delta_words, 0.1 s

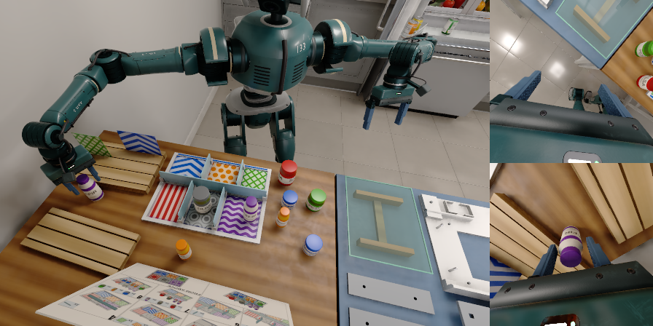R -464 634 408, 0 100 0, -66 0 -75, 56. L 469 526 595, 7 95 -29, -97 0 -23, 110. Base. Camera 710, 3 78 62, 100 -3 0

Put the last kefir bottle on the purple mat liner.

R down 1 tipaway 0 L right 0 B500500500
